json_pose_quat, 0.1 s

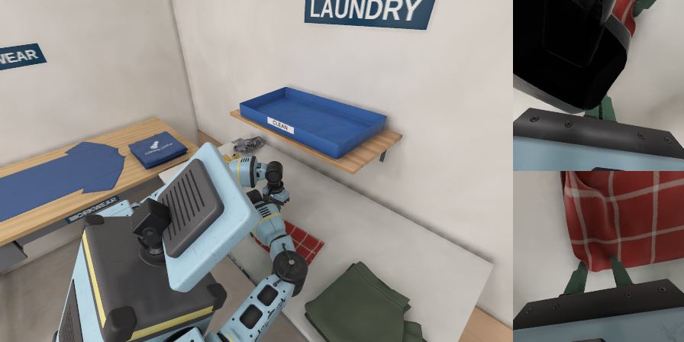R 499 111 14, 5 -3 -100, 21 -98 3, 41. L 633 141 48, -4 -10 -99, -21 97 -9, 2. Base. Camera 123 -463 860, 46 66 -59, 80 -60 -6
{"right": {"position": [0.499, 0.111, 0.014], "rotation": [0.015, 0.994, 0.108, 0.021], "gripper": 0.041}, "left": {"position": [0.633, 0.141, 0.048], "rotation": [0.023, 0.102, -0.993, 0.050], "gripper": 0.002}, "base": [0.000, 0.000, 0.000]}

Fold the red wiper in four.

{"right": {"position": [0.499, 0.108, 0.010], "gripper": 0.031}, "left": {"position": [0.633, 0.141, 0.047], "gripper": 0.000}}
